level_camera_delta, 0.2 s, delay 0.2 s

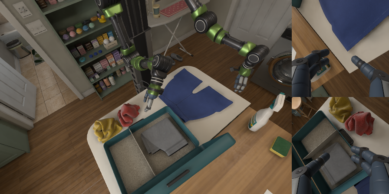R -79 627 401, -41 90 -15, 5 19 98, 48, tips 0 -33 145, 12 32 147, -12 32 147. L 490 761 567, -21 88 -43, 25 48 84, 50, tips 0 34 145, 12 -33 147, -12 -33 147. Base. Camera 895, -11 81 58, 99 13 0

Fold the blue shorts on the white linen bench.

R536521497503489494503t500498500i500501500m500501500 L483497487491535494501t500500500i500500500m500500500
